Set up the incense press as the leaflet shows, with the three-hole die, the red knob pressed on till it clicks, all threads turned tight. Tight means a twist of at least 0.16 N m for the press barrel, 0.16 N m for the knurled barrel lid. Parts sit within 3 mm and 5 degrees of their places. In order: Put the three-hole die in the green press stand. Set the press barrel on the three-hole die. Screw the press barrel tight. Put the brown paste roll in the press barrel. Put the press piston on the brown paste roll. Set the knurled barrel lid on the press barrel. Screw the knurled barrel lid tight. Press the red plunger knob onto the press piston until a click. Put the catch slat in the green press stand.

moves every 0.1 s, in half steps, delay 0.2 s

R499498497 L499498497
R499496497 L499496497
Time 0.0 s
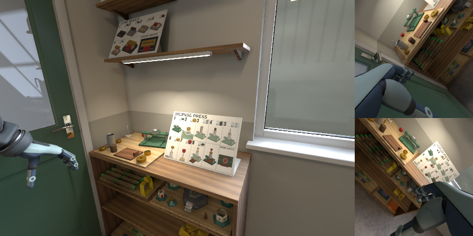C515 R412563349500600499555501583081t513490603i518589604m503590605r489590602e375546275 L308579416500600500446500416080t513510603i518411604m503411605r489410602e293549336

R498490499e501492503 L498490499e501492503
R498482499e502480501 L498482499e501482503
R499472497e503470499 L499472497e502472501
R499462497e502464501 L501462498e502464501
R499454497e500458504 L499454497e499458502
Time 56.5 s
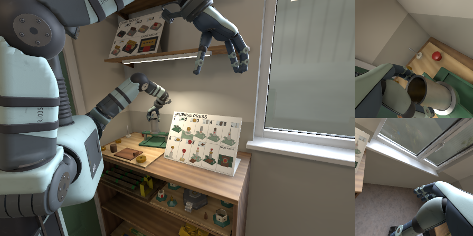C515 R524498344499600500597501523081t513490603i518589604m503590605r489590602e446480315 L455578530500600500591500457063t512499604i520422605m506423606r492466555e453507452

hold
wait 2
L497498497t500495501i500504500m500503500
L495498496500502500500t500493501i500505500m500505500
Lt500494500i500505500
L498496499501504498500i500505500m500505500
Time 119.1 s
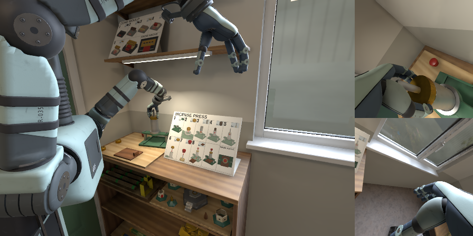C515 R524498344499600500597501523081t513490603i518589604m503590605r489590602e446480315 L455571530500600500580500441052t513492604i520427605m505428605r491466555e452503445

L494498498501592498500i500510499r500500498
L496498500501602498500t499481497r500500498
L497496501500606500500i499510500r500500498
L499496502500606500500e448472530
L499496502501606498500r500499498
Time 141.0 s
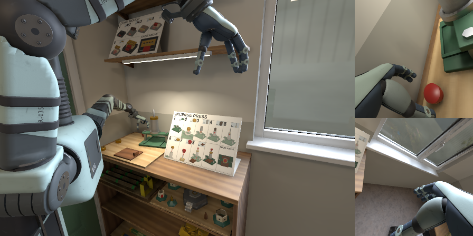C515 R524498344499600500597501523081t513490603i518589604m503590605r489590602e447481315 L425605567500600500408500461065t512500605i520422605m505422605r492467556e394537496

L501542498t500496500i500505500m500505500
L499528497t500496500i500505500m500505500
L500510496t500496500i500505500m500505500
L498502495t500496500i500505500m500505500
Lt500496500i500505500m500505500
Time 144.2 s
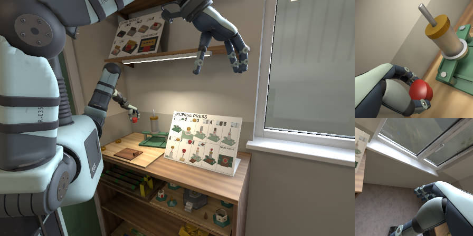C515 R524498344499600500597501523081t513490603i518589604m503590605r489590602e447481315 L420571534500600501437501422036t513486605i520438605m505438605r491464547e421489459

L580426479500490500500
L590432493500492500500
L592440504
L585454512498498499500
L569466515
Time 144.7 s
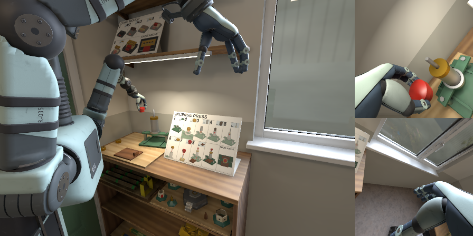C515 R524498344499600500597501523081t513490603i518589604m503590605r489590602e447481315 L438553527500600500445500417036t513486605i520438605m505438605r491464547e429486444

L547482511
L526498505
L510504502
hold
hold
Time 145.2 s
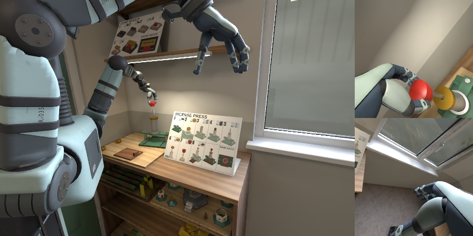C515 R524498344499600500597501523081t513490603i518589604m503590605r489590602e446480315 L455547530500600499446500416036t513486605i520438605m505438605r491464547e433488444

hold
hold
hold
L496498499
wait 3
L499500497
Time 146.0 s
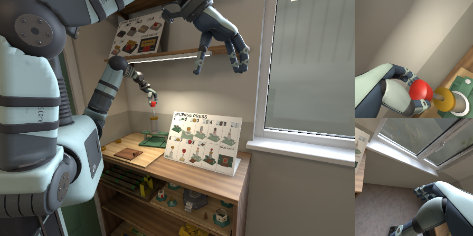C515 R524498344499600500597501523081t513490603i518589604m503590605r489590602e446480315 L455547531500600500445500416036t513486605i520438605m505438605r491464547e433488444

L499504497
L499508497
L499510497502498501500e515510501
L498510499e515510501
L499508497e509506503
L499508497
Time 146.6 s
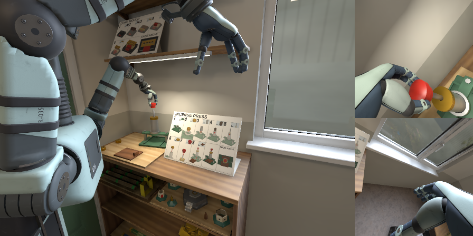C515 R524498344499600500597501523081t513490603i518589604m503590605r489590602e446481315 L455549531500600500446500416036t513486605i520438605m505438605r491464547e434489444

L499510497
L499510497
L499510497
L499510497
L499510497
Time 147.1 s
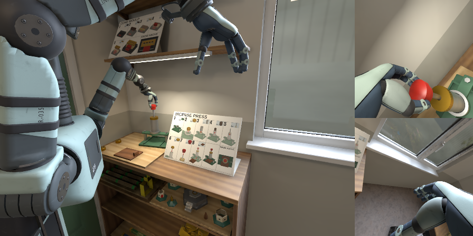C515 R524498344499600500597501523081t513490603i518589604m503590605r489590602e446481315 L455553531500600500446500416036t513486605i520438605m505438605r491464547e436490445

L497510497
L497508497
L499508497
L499510497
L499514497
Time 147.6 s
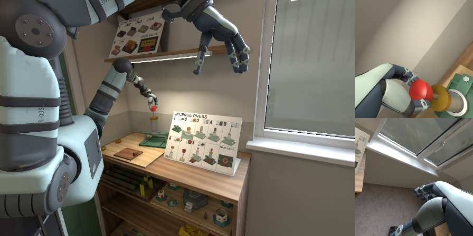C515 R524498344499600500597501523081t513490603i518589604m503590605r489590602e446481315 L455555531500600501446500416036t513486605i520438605m505438605r491464547e437491445

L498518499
L498522499
L498526499
L498530499
L498530499
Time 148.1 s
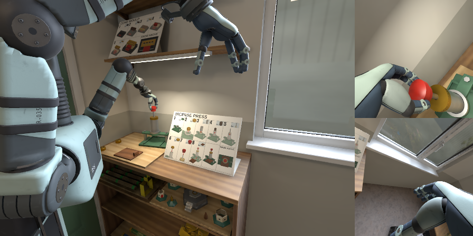C515 R524498343499600500597501523081t513490603i518589604m503590605r489590602e447481315 L455556531500600502446502416036t513486604i520438605m505438605r491464547e438491446

L499502504500500500500
L499502502497500501500
hold
hold
hold
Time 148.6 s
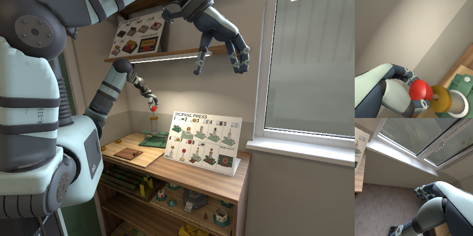C515 R524498344499600500597501523081t513490603i518589604m503590605r489590602e447481316 L456556531500600501446501416036t513487604i520438605m504438605r491464547e437491445

hold
L498500499
hold
hold
L498500499
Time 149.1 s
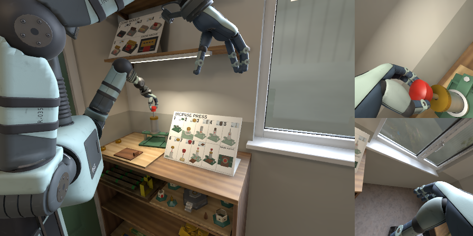C515 R524498344499600500597501523081t513490603i518589604m503590605r489590602e447481315 L455555531500600501446501416036t513486604i520438605m504438605r491464547e437491445

L498498499
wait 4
L497502497t501481496i499509498m500510497
L497504497499500497500t499500500i500501500m500501500
L497502497t500501500i500499500m500499500
hold
Lt500499500i500499500m500499500
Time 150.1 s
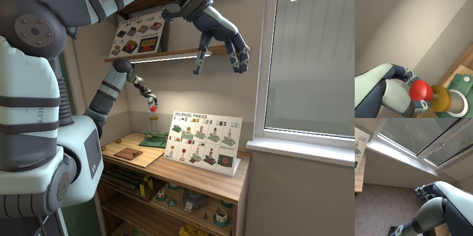C515 R524498344499600500597501523081t513490603i518589604m503590605r489590602e446481315 L455555531501600500446501416039t512489604i520437605m504438605r491464547e437491446

Lt501500500i500499500m500499500
Lt500504500i500495500m500495500
Lt500507500i499491500m500491500r500501504
Lt500508500i499489500m501489500
Lt500505500i500493500m501493500r500501505
